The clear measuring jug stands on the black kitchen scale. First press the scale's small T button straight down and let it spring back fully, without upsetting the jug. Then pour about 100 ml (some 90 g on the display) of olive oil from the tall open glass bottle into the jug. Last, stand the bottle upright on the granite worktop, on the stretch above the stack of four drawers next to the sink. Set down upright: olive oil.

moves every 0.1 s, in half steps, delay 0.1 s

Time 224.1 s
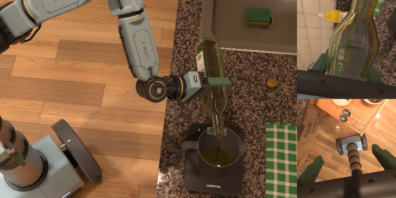C564 R412725318501600501421501438110e338686315 L541778399589541520458591503061e468706438

hold
hold
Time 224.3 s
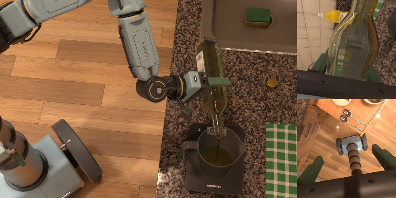C564 R412725318501600501421501438110e338686315 L541778399589541520458591503061e468706438

hold
hold
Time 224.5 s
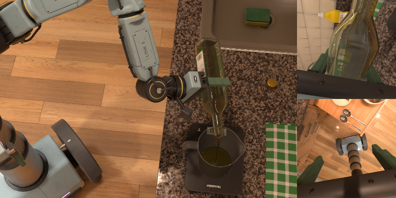C564 R412725318501600501421501438110e338686315 L541778399589541520458591503061e468706438

hold
hold
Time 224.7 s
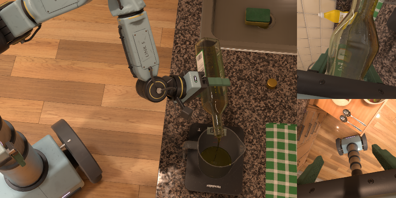C564 R412725318501600501421501438110e338686315 L541778399589541520458591503061e468706438

hold
hold
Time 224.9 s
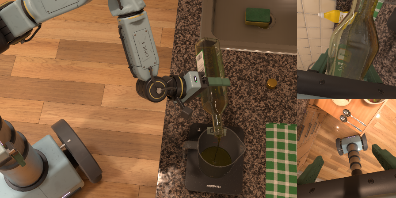C564 R412725318501600501421501438110e338686315 L541778399589541520458591503061e468706438

hold
hold
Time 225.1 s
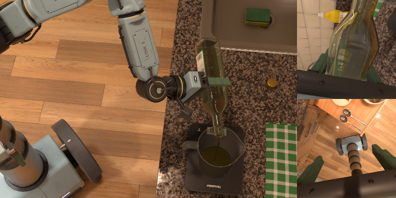C564 R412725318501600501421501438110e338686315 L541778399589541520458591503061e468706438

hold
hold
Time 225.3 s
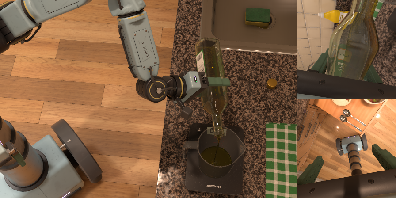C564 R412725318501600501421501438110e338686315 L541778399589541520458591503061e468706438

L500502498496500500500
L500506498490500501500
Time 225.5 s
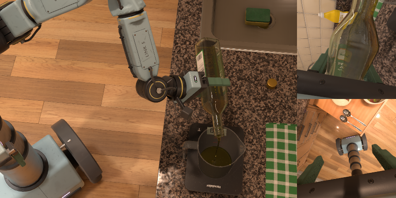C564 R412725318501600501421501438110e338686315 L541778399589541520458591503061e468706438

L500514498484500500500
L498518496478500499500
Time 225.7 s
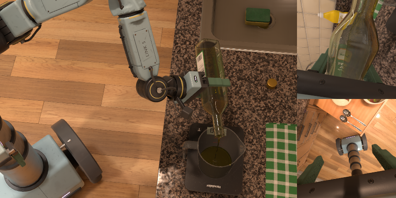C564 R412725318501600501421501438110e338686315 L541779399589542519457590500061e468707440

L497524494470500498500
L499522490466500498500
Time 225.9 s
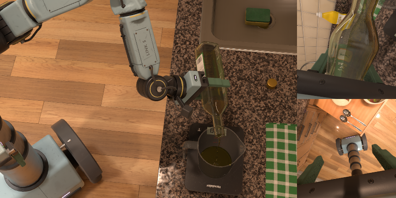C564 R412725318501600501421501438110e338686315 L541781398589543515458590492061e469709442

L499520490464500498500
L499514492466500498500
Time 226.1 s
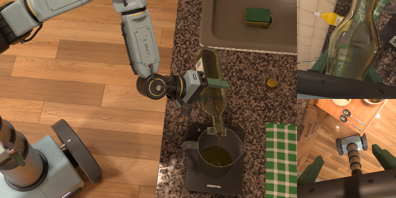C564 R412725318501600501421501438110e338686315 L541784397589544509459589480061e470713446

L500510500466500498500
L503504508466500498500
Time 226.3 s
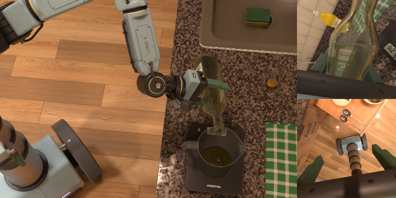C564 R412725318501600501421501438110e338686315 L541786396590544503459586468061e470716450

L504500518465500496500
L503496524465500496500
